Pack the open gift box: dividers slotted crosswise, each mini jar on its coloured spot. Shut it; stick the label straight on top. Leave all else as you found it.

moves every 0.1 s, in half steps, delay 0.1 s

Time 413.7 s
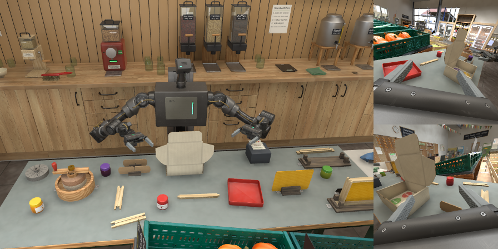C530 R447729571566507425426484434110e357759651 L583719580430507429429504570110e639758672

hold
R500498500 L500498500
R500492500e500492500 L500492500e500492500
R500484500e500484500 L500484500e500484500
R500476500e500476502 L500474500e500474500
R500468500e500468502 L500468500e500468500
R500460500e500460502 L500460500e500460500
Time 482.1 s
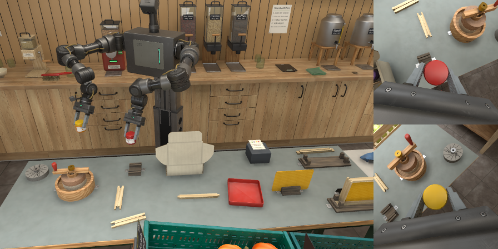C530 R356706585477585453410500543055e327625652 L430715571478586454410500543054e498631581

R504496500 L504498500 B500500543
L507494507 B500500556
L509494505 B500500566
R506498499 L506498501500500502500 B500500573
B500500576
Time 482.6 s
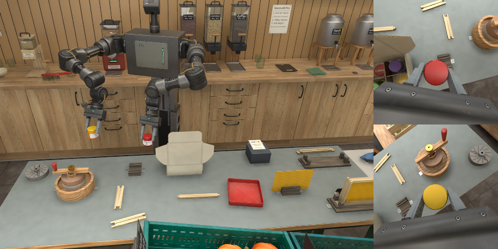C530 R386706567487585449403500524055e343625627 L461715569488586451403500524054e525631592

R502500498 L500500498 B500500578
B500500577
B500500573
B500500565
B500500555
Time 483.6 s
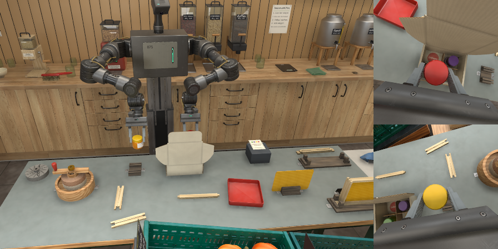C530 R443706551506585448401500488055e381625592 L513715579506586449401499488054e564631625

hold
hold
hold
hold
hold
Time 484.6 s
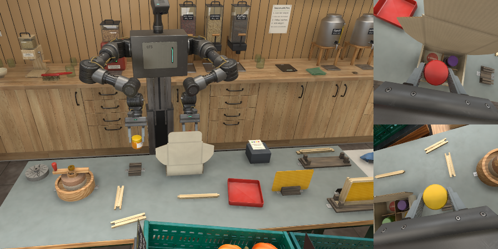C530 R442709554506585448401500488055e381627592 L512717578506586450401500488054e564633625

R492572574 L510552447
R491582583 L509560441
R491580582 L508558443500502500500
R492566570 L505546454
R494546552 L506530466
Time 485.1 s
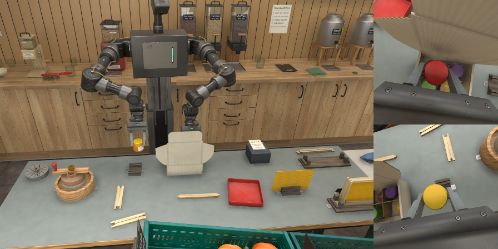C530 R440726571506585448401500488055e381640594 L515730565506586450401500488054e561641625

R497524530 L502516484
R498508514500502498500 L501506494498500500500
hold
hold
hold
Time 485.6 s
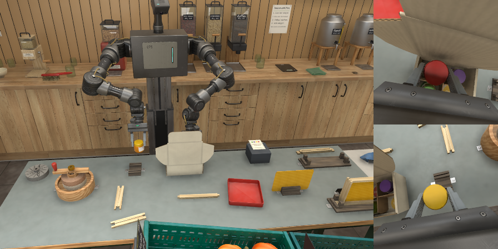C530 R439730575506585448401501489055e381643594 L515732563506586450401500488054e560643625

hold
L504514500
L506532501
L506562501500500498500
L502576500
L500578500
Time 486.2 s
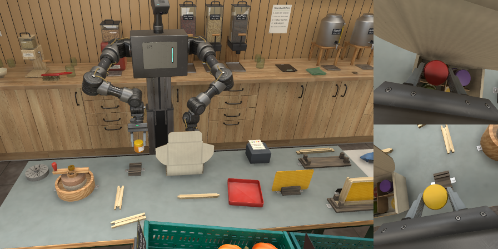C530 R439729575506585448401501489055e381643594 L516742562506586450401501489054e558649626

L500564502
L498544502
L500532504
L500516502
hold
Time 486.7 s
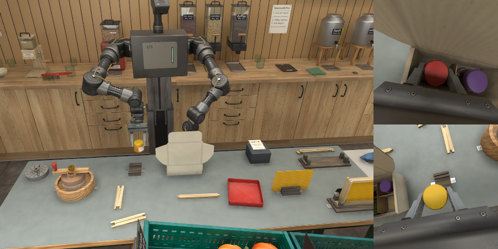C530 R439729575506585448401501489055e381643594 L516753563507586450401501488054e554656627

L500498500
hold
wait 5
L498498500500500500510
L498498500500500500508
hold
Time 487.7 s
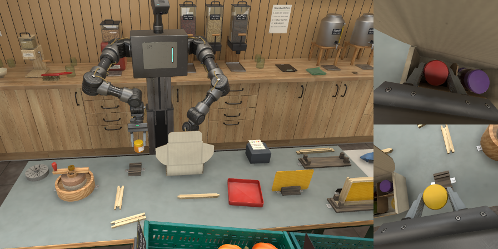C530 R439730575506585448401501489055e381643594 L516753562506586450401501488057e554656627

hold
R512498501 L502488502
R532498504 L502468502e511474493
R560494505 L502444500500504500500
R588490506e606484490 L502428500502508500500
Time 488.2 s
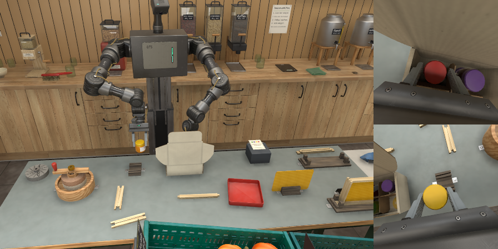C530 R444729575506585448401501489055e386644594 L515748562506586449401501489062e556652626

R606488506e626470490 L504426504504518500500
R614490507e631474498 L505434511504528500500
R614496509e628478508 L512446519504536500500
R614500509e625486518 L514450522504540500500
R612506506e614498525 L515452524504542500468
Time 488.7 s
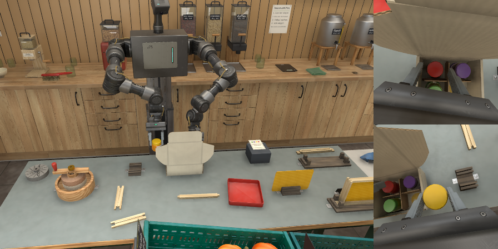C530 R470728577506585448401500489055e416638594 L517733565495587452401501512062e567640627

R608514508e601514531 L520454522506542499500
R594518506 L522454523506540499500
R572516506 L522452519504540498500
R544510503 L524454519504540498500
R520504502 L524454517504540498500
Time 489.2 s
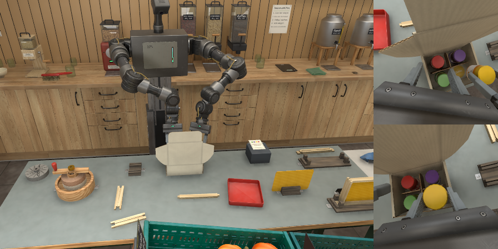C530 R490732578506585448401500489055e434642601 L522722570481589459410501544050e578629632

L527454515504540496500
L529452509504542496500
L532454506504542496500
L532456502504540498500
L535458496504540496500
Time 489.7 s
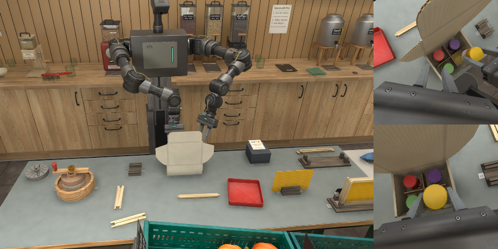C530 R490732578506585448401501489055e435642601 L529712572471591470429501571030e584620636

L535462490504540496500
L534468482503542494500
L533474473502540496500
R500498500 L534484466502540496500
L534496462502540496500
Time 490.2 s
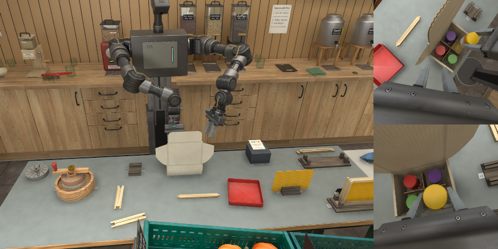C530 R491732578506585448401501489055e435642601 L538704567466593485459500591030e580613634

L531506459503540494500
L527512457501540494500
L520516462500536496500
L513514469500528496500
L508508481500518498500
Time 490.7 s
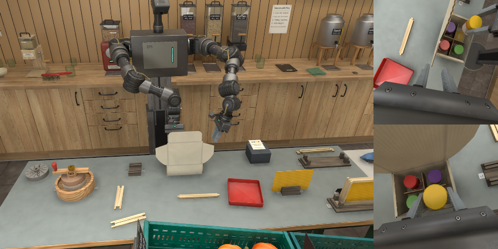C530 R491732578506585448401501489055e435642601 L544707559465594495485500599030e565616624

hold
hold
hold
R500498502
hold
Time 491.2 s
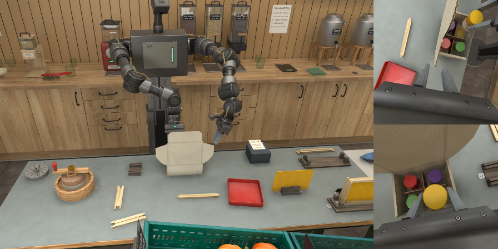C530 R491732578506585448401500489055e435642601 L544707558466594496489500599030e562617623

hold
R498498500
R498498500 L498500500
hold
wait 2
R498516502
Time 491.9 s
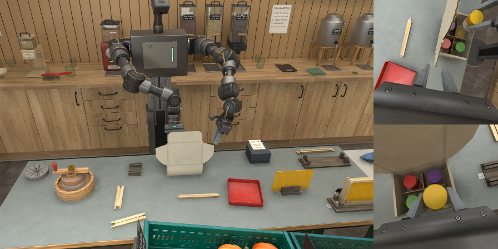C530 R490732578506585448401501489055e434642601 L544708557466594496489500599030e562618623

R498536502
R498564504498500502500
R500576502
R500578504
R500564502
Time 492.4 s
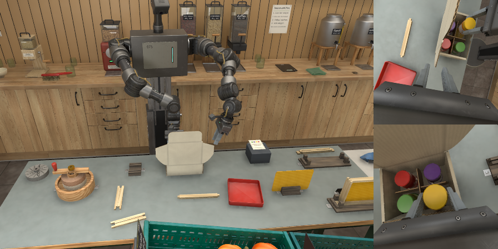C530 R490746578505585447401499489055e436651605 L544708557466594496489500599030e562618623

R500546502
R500532502500498500500
R500516502
R500506502
hold
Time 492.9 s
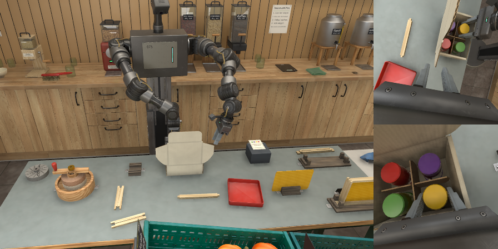C530 R490754579506585447401500488055e437656607 L544708557466594496489500599030e562618623

hold
R498500500500500500510
R500500500500500500507
hold
hold
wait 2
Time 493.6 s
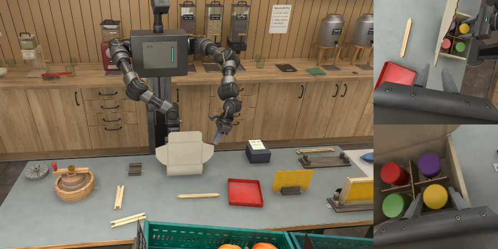C530 R490754579506585447401500488062e436656607 L544708557466594496489500599030e562618623

R498486500
R498462502
R500436500500496500500
R500424500500490500500
R494424495498478500500
R485436490498468500500
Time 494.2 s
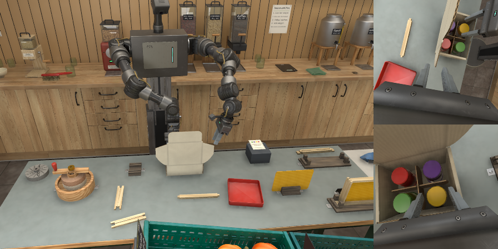C530 R490742579508585448401500484062e433647602 L544708557466594496489500599030e562618623

R475448485498460500500
R466460482500458500500
R458466481500456498468
R456470481498456498500
R454472479498456498500
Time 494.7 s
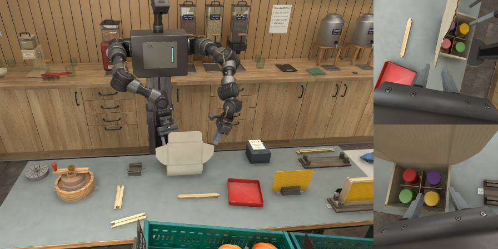C530 R483731575525584452412500453061e413635593 L544708557466594496489500599030e562618623

R454476479498456498500
R454478477498456498500
R454478477498454498500e396482497
R454478477500454500500e401494503
R453478475500456498500e413490506
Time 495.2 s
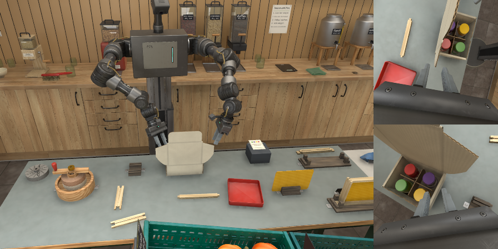C530 R473725570542583463434500425030e391629591 L544708557466594496489500599030e562618623

R455480473498456498500e427484508
R457480471498456498500e432494511
R461478470500456498500e445500510
R466476464500456498500
R472474459500456498500
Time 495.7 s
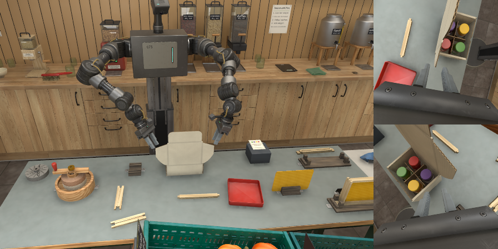C530 R463721563553582480465500407030e376627593 L544708557466594496489500599030e562618623

R481472456498456498500
R493472455500456498500
R503472454500456498500
R511476459500462498500
R511480469500468498500
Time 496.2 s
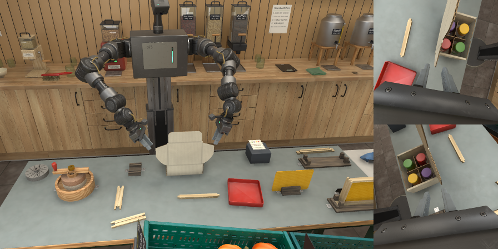C530 R460714552559581500500500400030e382623592 L544707557466594496488500599030e562618623

R508488481500480500500
R503492490
hold
R500500502500500500500
R500500502
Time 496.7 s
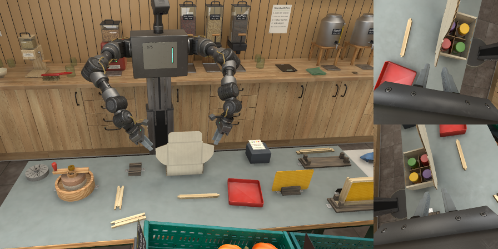C530 R461712548559581507512500401030e387623591 L544707557466594496489500599030e562618623

R502502502 L500502500
R510512501 L498512500
R520526502 L492524501
R532544504 L486538502
R538552504 L484548500498500498500
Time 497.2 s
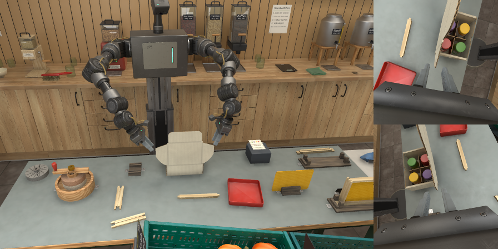C530 R464715549559581507512500401030e390627591 L543710557466594496489500599030e561620623

R538550504 L486546500
R530538503 L488536501
R518522502 L494518501
L496506502
hold
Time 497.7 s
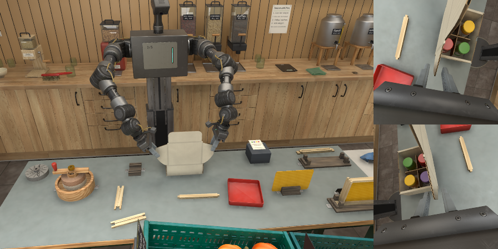C530 R470724550559581507512500401030e397633591 L540719557467594496489501599030e559625622

R498498500500500500494 L500498500500500500494
hold
hold
R502500500500500500494 L500500500500500500494
hold
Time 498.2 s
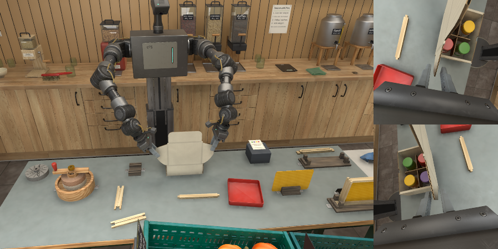C530 R470724549559581507512500401018e397633591 L540718557467594495488501599019e559625622

R500498502500500500494 L498500502500500500494
hold
R498500500500500500497 L500500500500500500496
R500500500
R500500500500500500497 L500500500500500500497
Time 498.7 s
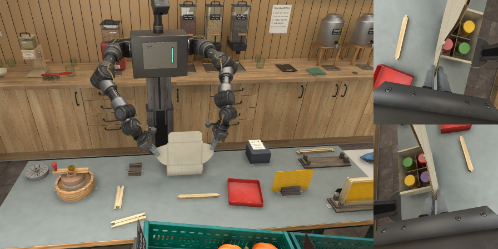C530 R470724550559581507512500401007e397633591 L540719557467594495488501599008e559625622

hold
L500500502500500500497
hold
R500500502500500500497
L500500502502502500504
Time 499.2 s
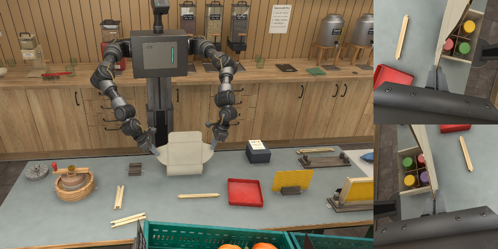C530 R470724550559581507512500401002e397633591 L540719557467594495488501599002e559625622

hold
R500500500500500500504
L500500502500500500500
hold
hold
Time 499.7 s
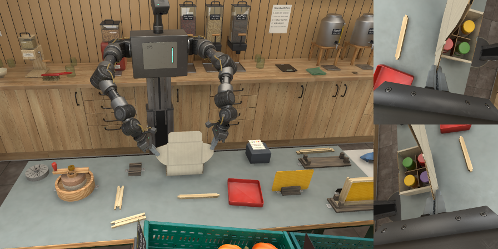C530 R470724550559581507512500401002e397633591 L540719557467594496489501599002e559625622

hold
hold
R499500506500510500500 L499500506500492500500
R501500510498518500500 L499500512498482500500
R500500516496530500500 L496500518496470500500
R500502520494536499500 L496502522496464502500e565500531
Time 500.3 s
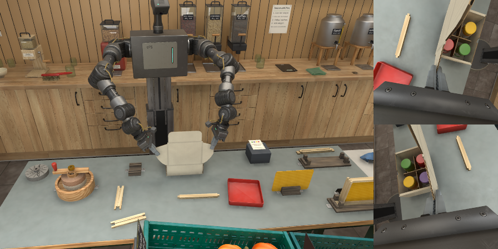C530 R470724551559581499501498400002e392633591 L540719559468594491479503598002e565624624

R502502522494540497500 L494502521496462502500e563508533
R504502521494540497500 L494502521496460504500e560512537
R504502521496540498500 L492502521496460504500e551508532
R506502519496540496500 L490502521493460505500
R506502519494540495500 L490502521493460505500
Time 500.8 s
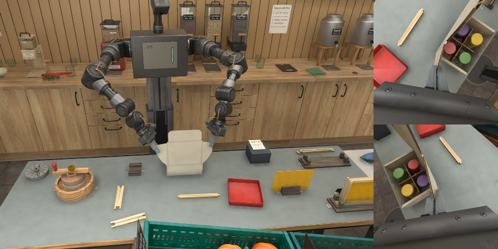C530 R471724556556579476469494405002e383634592 L539719564473593477449507586002e578625632

R508504519494540495500 L488502521493460505500
R510504519494540495500 L488502519495460506500
R510504517494540495500 L486502517493460505500
R510504517494540495500e520520500 L486502517493460505500
R512504515496538496500e530518499 L486502517493460505500
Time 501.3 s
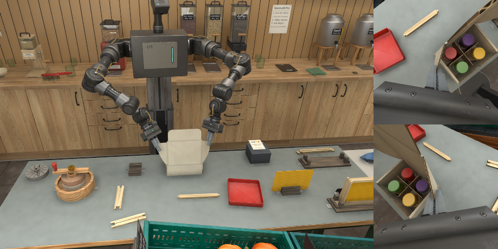C530 R472725560548575455439492421002e384639593 L536720568481591463424509564002e584628637

R512504515494540495500e536522500 L484502514493460507500
R512504515495540493500 L484504514493460507500
R514504516495540493500 L482504514493460507500
R515504514495540493500 L483504512493462507500
R515504512495538493500 L483504512493462507500
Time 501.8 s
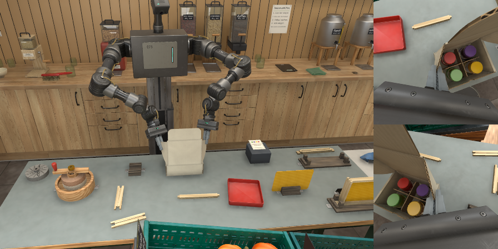C530 R475726564534571439416493446002e393646594 L532721571490588454407508535002e584632637

R515504512495538493500 L483504510493462507500
R517504510495538493500 L481504510493460507500
R517504510493540491500 L481504508493462507500
R517504510491538491500 L481506508491462509500
R515506510489538491500 L481506510489464509500
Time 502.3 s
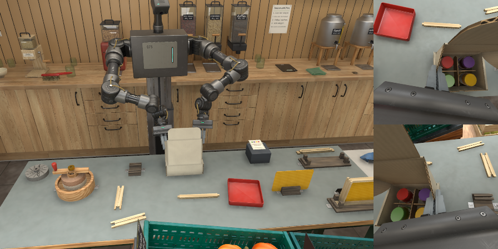C530 R479727566517567427403497475002e405661600 L528722573501585447400504504002e579637634

R513508511487534491500 L483508512485466508500e475524489
R513510513483530490500 L484512514481470508500e479524492
R508516517475518493500 L488518519473482503500e497538506
R502520518466508494500 L491524523468492500500e510544519
R500520518466500496500 L495526524468498498500e516534520
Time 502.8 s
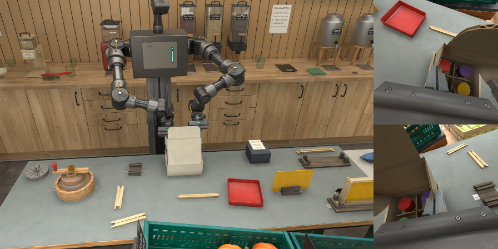C530 R481730569506552415400503495002e414669605 L525725576510573433401499484002e577645634

R500518514474500499500 L500522520474500497500e509514509
R499510510484500500500 L500514514
L499506506496502500500
R498500502 L500502504
hold
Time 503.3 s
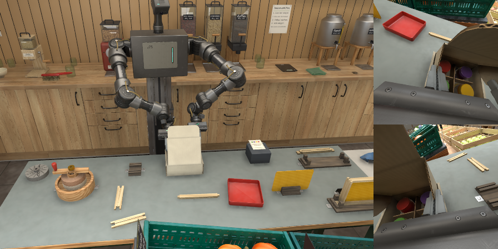C530 R481732571507541409400503494002e419667606 L525728579511564424401498484002e577646635

hold
hold
L500502502502500500518
hold
L500500502
hold
